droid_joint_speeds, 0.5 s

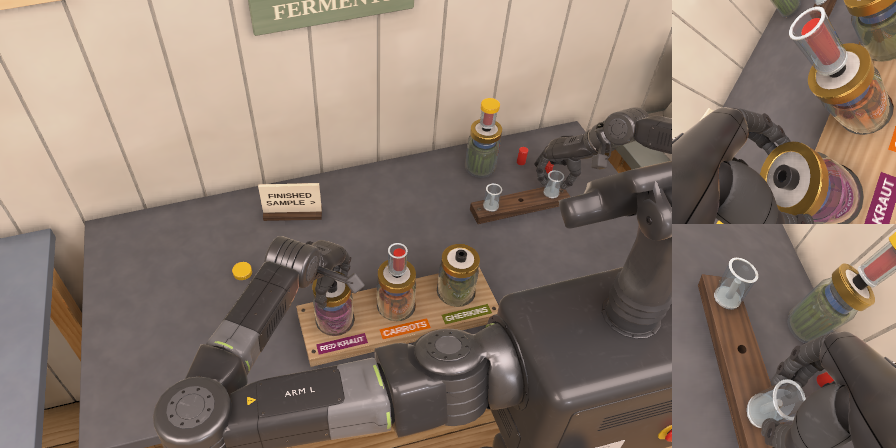R joints 88 50 -104 77 109 -38 -28, 573 -264 65, 0 0 -100, 71 70 1, 28, tips 15 24 124, 24 67 125, 6 66 125, -10 41 57, -22 41 51. L joints 73 91 -78 128 85 -48 -1, 363 314 143, 2 3 -100, -79 62 0, 66, tips 15 -7 124, 24 -88 125, 6 -88 126, -10 -43 56, -22 -42 51. Torso joints 309. Base. Camera -351 427 1134, 65 -12 -75, -23 -97 -5

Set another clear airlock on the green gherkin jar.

[0.00, 0.00, 0.00, 0.00, 0.00, 0.00, 0.00, 0.87, 0.001, 0.005, -0.001, -0.001, -0.004, -0.001, 0.000, -0.003, -0.001, -0.002, 0.005, -0.002, 0.000, 0.000, 0.000, -0.01, -0.44, 0.13, -0.68, 0.98, -0.91, -2.09, 0.46, 0.000, 0.000, 0.000, 0.000, 0.000, 0.000, 0.000, 0.000, 0.000, 0.000, 0.000, 0.000, 0.000, 0.000, 0.000, 0.000, 0.000, 0.000, 0.000]
